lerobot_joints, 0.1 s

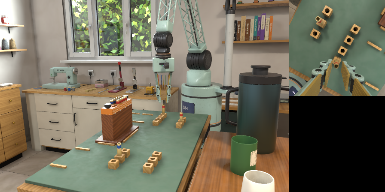R joints -18 22 143 -5 16 -36, 455 128 132, -2 -3 -100, 84 -54 0, 30. Torso joints 175. Base. Camera 1356 1271 453, -54 -81 -20, -83 56 -3
{"j1.pos": -17.7, "j2.pos": 22.2, "j3.pos": 142.8, "j4.pos": -4.5, "j5.pos": 16.5, "j6.pos": -35.5, "grip.pos": 17, "t1.pos": 175.4, "forward.pos": 0.0, "left.pos": 0.0, "turn_left.pos": 0.0}

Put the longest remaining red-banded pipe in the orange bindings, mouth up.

{"j1.pos": -17.7, "j2.pos": 24.0, "j3.pos": 143.3, "j4.pos": -5.2, "j5.pos": 14.2, "j6.pos": -34.8, "grip.pos": 17, "t1.pos": 175.3, "forward.pos": 0.0, "left.pos": 0.2, "turn_left.pos": 0.0}
